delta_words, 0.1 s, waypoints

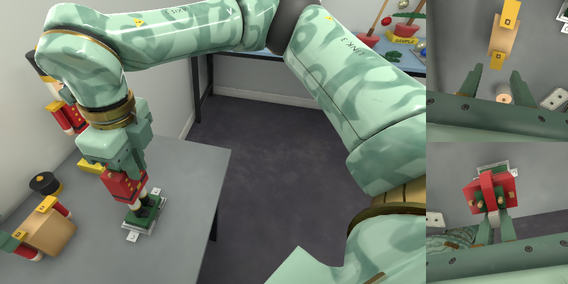R -140 303 223, 1 100 -2, 24 2 97, 12. L -364 359 117, -1 100 -1, 97 0 -25, 47. Base. Camera 499, 0 72 69, 100 0 0

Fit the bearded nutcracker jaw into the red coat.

R down 6 near 1 cw 1 close 12 L right 0 tipaway 0 B499500500
